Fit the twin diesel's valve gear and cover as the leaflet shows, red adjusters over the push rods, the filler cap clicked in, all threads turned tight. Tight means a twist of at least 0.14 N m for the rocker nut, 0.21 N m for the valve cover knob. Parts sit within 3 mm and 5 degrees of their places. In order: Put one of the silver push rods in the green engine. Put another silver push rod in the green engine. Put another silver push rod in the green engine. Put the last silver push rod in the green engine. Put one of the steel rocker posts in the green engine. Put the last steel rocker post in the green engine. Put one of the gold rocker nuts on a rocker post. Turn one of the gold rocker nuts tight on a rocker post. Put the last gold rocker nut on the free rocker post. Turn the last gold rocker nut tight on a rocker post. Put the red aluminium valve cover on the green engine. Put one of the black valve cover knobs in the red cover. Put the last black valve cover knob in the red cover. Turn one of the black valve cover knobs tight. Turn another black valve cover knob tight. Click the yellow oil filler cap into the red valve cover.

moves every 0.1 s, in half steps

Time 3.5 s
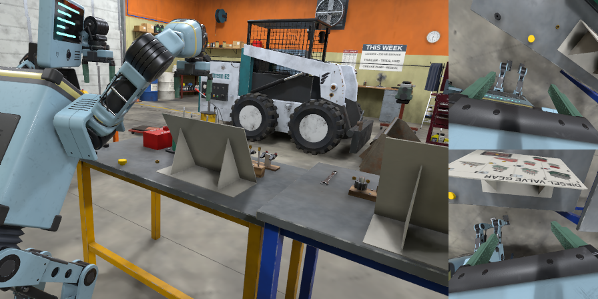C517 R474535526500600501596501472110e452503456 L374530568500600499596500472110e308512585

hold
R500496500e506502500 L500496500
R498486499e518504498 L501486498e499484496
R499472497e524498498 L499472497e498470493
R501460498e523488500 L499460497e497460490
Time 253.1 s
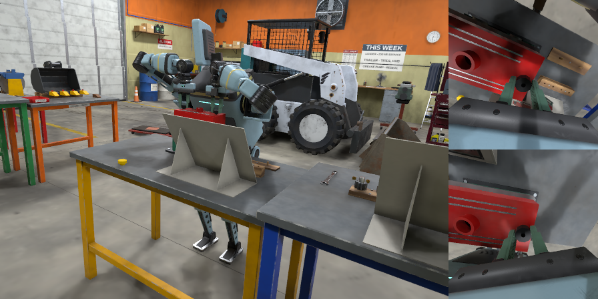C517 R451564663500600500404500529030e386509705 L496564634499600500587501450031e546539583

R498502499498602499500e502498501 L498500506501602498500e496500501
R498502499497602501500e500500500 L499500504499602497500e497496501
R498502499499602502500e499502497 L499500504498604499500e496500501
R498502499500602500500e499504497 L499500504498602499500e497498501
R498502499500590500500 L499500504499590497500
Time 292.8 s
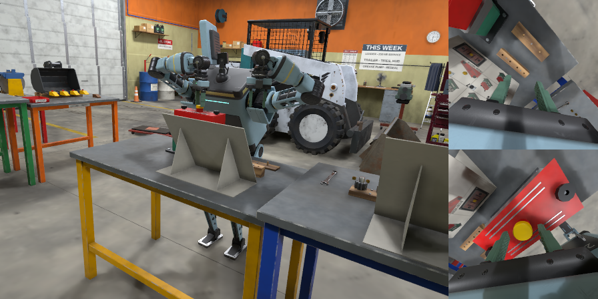C517 R473556649499600500455500589059e410514691 L543549599500600500600500492050e609530613

R456460512
R428476519
R404484525e437510558
R391488527e433512570
R386490530
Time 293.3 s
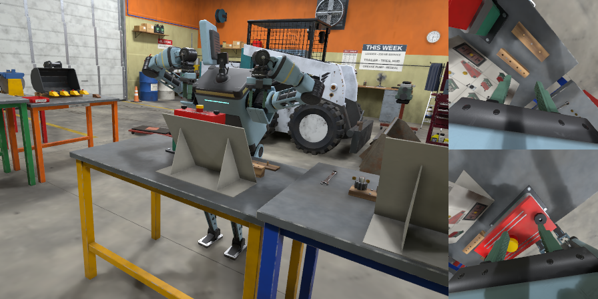C517 R453549654500600500455500589059e397515704 L543549599500600500600500492050e609530613

R386490530
R388490528
R400490524
R421492521
R449496514
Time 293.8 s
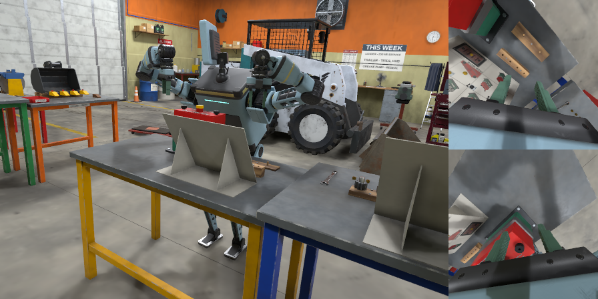C517 R425547662500600500455500589059e385521720 L543549600500600500600500492050e609530613

R477498505
hold
hold
hold
hold
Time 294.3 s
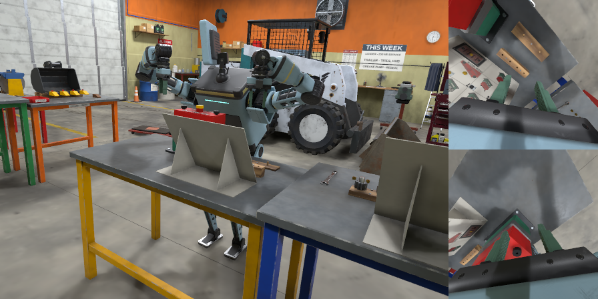C517 R422546662500600500455500589059e384522722 L543549599500600500600500492050e609530613

hold
hold
hold
hold
hold
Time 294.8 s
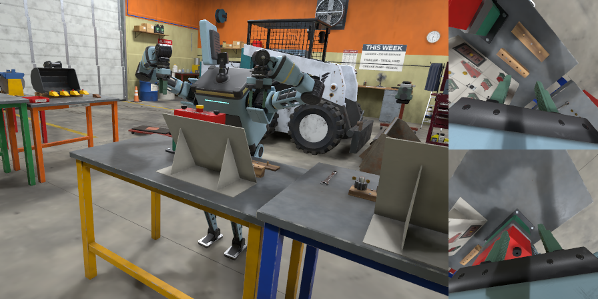C517 R422546662500600500455500589059e384522722 L543549599500600500600500492050e609530613

done
